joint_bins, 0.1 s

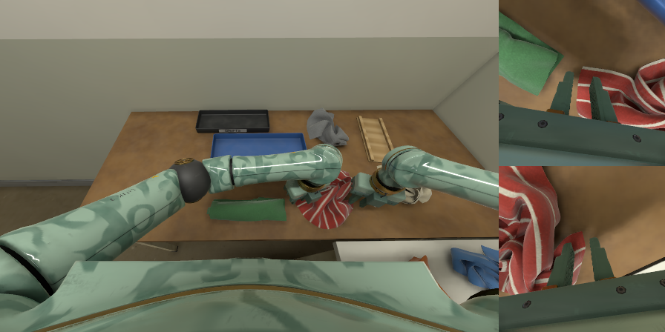R joints 47 77 -70 126 90 -89 -83, 326 -347 33, -2 -1 -100, -35 -94 2, 23. L joints 60 -16 -83 76 91 -119 -33, 337 -157 32, -1 1 -100, 34 -94 -1, 23. Torso joints 325. Base. Head 0 58. Camera 140 0 546, 53 0 -85, 0 -100 0

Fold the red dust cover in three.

126 126 127 126 125 130 127 53 127 128 128 126 125 130 125 54 128 128 128 128 128 128
